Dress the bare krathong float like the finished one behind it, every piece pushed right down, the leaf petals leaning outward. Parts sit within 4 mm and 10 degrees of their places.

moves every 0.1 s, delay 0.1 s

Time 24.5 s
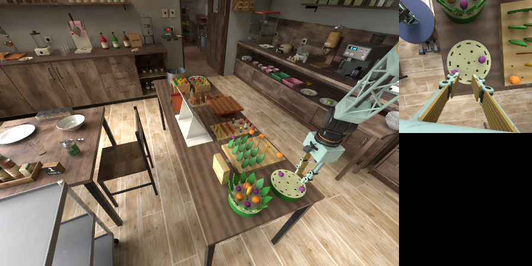C540 R632674375500600500493500600041e603492316

hold
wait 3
R500499500499506499500
R500497500497513499500
R500495499495522499500
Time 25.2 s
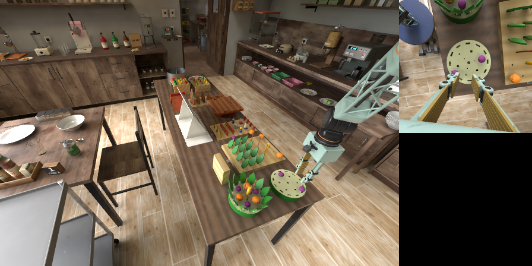C540 R632674375500600499498501600041e603492316

R500495498494528498500
R499495497493532496500
R499496497493534495500
R500496497492535494500
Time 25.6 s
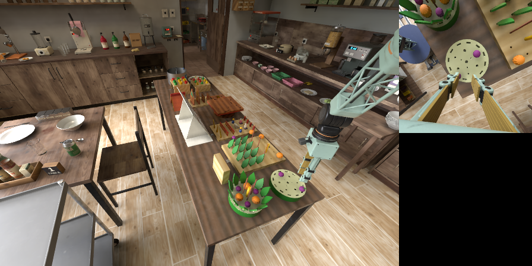C540 R632672374502599489544509589041e601494318

R500496497492536494500
R500496498492537492500
R500495497493536491500
R499496496493534490500
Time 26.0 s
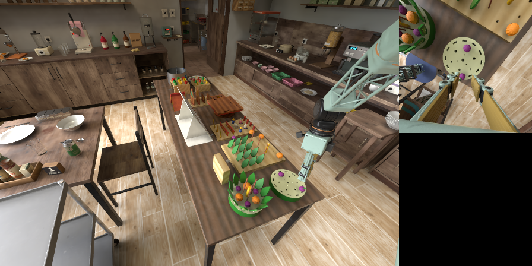C540 R632670373503598479580510560041e600496321

R499496496494531491500
R500500497495526492500
R500503498496520493500
R500510497497513495500
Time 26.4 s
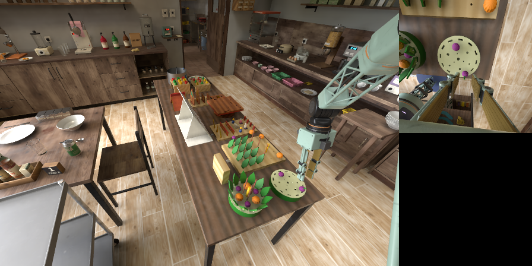C540 R632669372504595470598502519041e599500325

R500515497
R501517497499502499500
R500516498500500500500
R500510498
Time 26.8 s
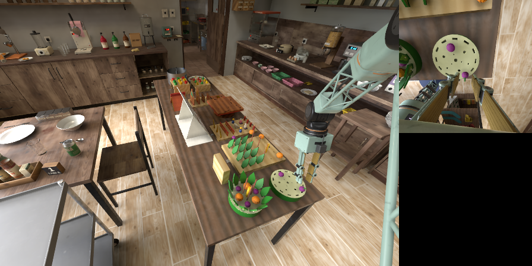C540 R632676371504594467599500513041e600505328

R500505499
hold
R500501500
hold
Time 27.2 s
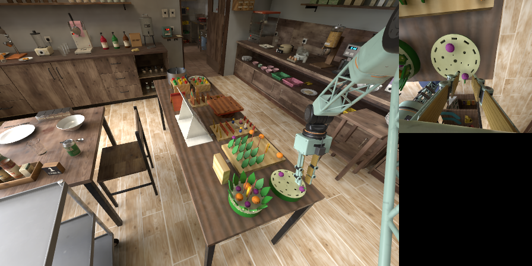C540 R632677370504595468599500513041e600505329

hold
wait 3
R500509496
R500519493
R501523492
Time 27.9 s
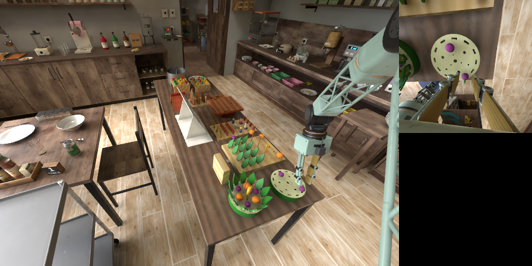C540 R632679370504595468599500513042e601507330

R501518495500500500483
R501509497
R500505498
hold
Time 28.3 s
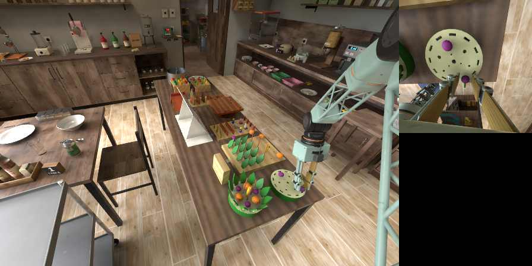C540 R632686367504594468599500513030e602510331

hold
hold
R500490500500500500497
R500480500
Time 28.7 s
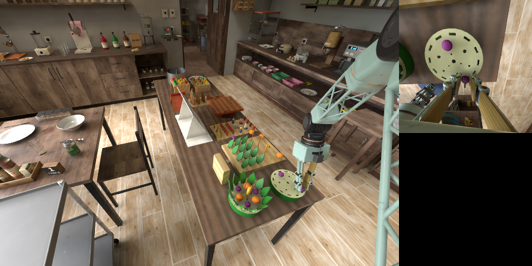C540 R632685367504594468599500513027e602509331

R500478500501499502500
R500485500502497504500
R500492502503494509500
R500493504505490514500
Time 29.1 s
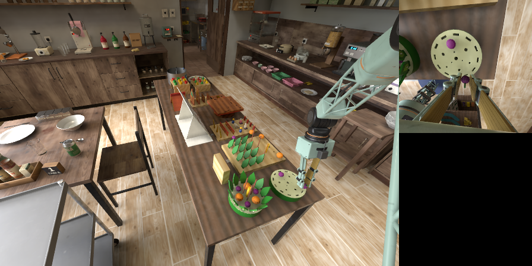C540 R632678368501596470598505518027e603504326

R501496506508487518500
R500499507510486520500
R500500508512485521500
R500502508513484522500
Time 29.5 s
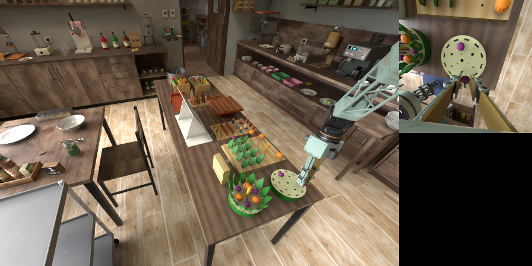C540 R632677370484596479591523535027e609503323

R501501507514484521500
R500502508516485521500
R500502508518485521500
R501502508520484522500
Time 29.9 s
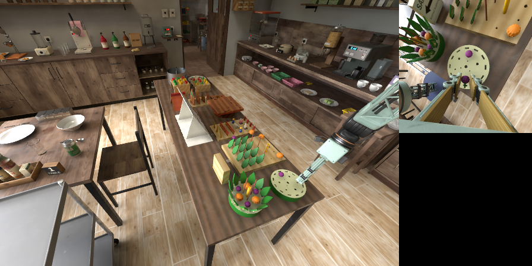C540 R632677373458590492568537564027e625509318

R500502508522484522500
R500503509524485522500
R500503509526485522500
R501503509528486521500
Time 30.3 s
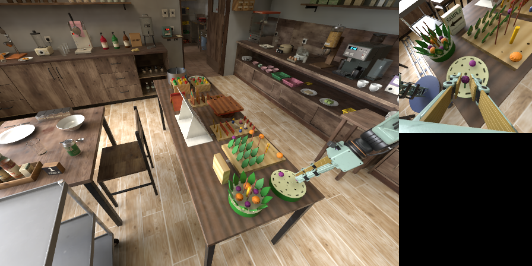C540 R632678377434575505540529587027e641521316

R501504508527489519500
R500505507524492516500
R500507505518494513500
R500508502513496509500
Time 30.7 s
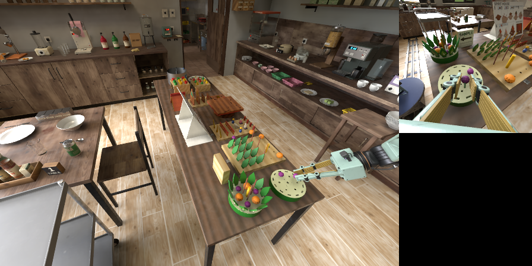C540 R632680379419556516523506597027e653537316

R500510501508499505500
R499511500
R499510499
hold
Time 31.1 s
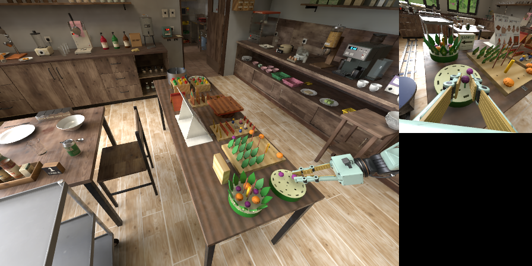C540 R632684379416551518521500598027e656543316

R500501500
hold
hold
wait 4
R501505500
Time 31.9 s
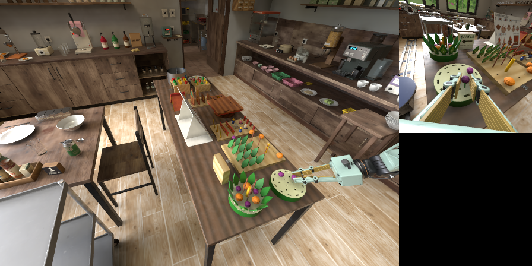C540 R632684380416551519522500598027e656543316

R500508500
R500507500
hold
hold
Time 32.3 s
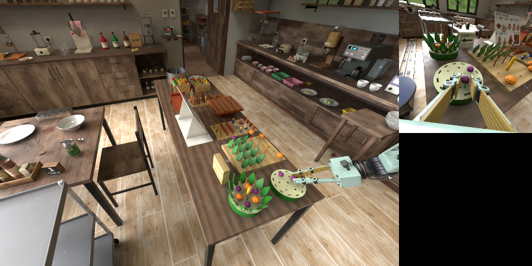C540 R632686380416551519522500598027e657545317

hold
R500501500500500500509
hold
R500500500
hold
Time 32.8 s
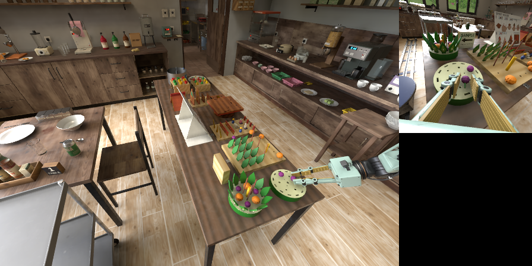C540 R632687380416551519522500598036e657545317

hold
hold
hold
hold
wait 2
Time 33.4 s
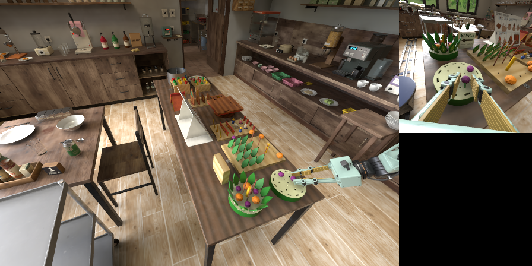C540 R632686380416551519522500598036e657545317

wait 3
R505492499
R509484498500500500505
R509481498499500496500
R504484499498499491500
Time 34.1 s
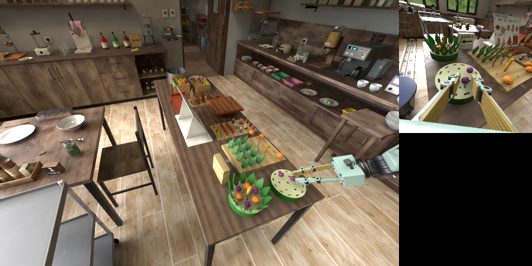C540 R634682379416551519522500598036e657543316

R497487500496499483500
R493488502495499477500
R490488502495499472500
R490488502494499470500
